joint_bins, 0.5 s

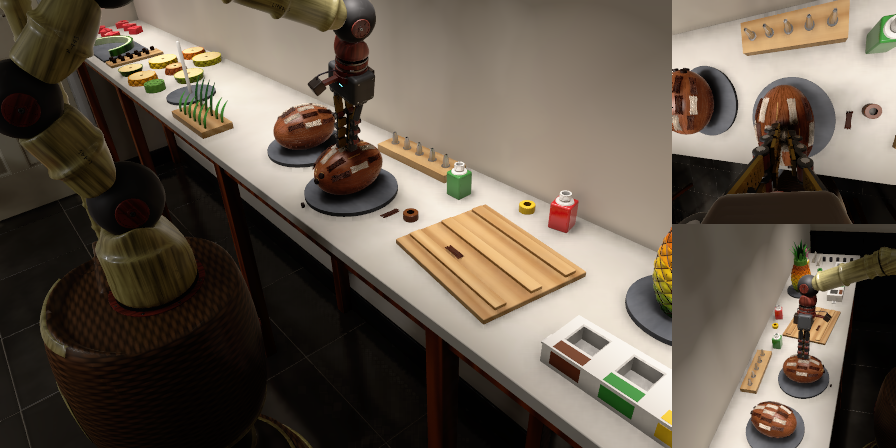R joints -1 -24 62 79 17 63 -16, 500 81 987, 1 26 -97, 17 -95 -25, 11. Torso joints 119. Base. Camera 40 -921 1510, 31 77 -55, 89 -44 -11

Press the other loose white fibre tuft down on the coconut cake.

128 128 128 128 128 127 128 16 128 128 128 128
